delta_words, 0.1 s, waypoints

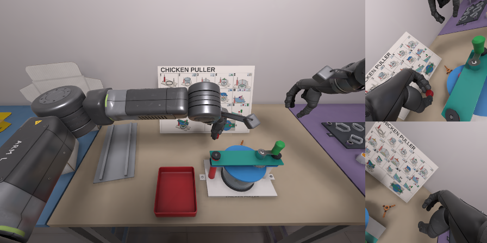R 365 302 403, -1 100 5, -9 -5 99, 34, tips 15 22 124, 24 71 125, 7 72 126, -10 40 66, -21 39 59. L 111 376 365, 2 100 5, -48 5 -88, 12, tips 16 -33 124, 24 -61 125, 6 -60 125, -10 -43 56, -22 -41 51. Base. Camera 546, 0 66 75, 100 0 0

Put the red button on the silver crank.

R left 1 tipaway 0 open 1t501499501i500499500m500500500r500500500l499500500 L right 39 up 9 near 11 cw 2 close 12t501485495i499508497m500507497r500500500l501501501 B500500500
